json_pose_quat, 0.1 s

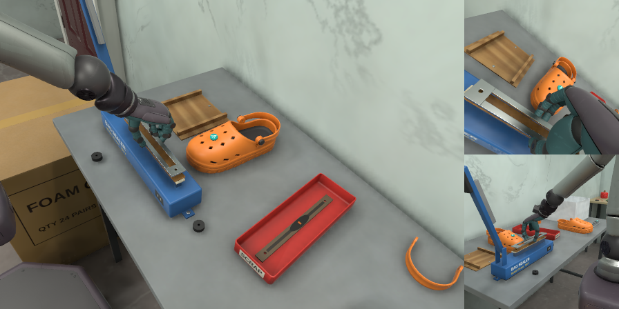R 461 -109 909, 1 -1 -100, 99 -12 1, 31, tips 15 23 124, 24 68 125, 7 69 126, -10 41 58, -20 38 56. Camera 144 -644 1468, 54 47 -70, 73 -68 9
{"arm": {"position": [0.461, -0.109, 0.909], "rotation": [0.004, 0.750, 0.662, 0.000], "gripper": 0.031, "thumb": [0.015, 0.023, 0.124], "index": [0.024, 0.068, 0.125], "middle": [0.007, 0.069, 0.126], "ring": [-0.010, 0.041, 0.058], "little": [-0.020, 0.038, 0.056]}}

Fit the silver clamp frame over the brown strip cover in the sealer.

{"arm": {"position": [0.460, -0.109, 0.904], "rotation": [0.009, 0.750, 0.661, 0.002], "gripper": 0.016, "thumb": [0.017, 0.043, 0.119], "index": [0.023, 0.059, 0.123], "middle": [0.006, 0.059, 0.122], "ring": [-0.010, 0.041, 0.057]}}
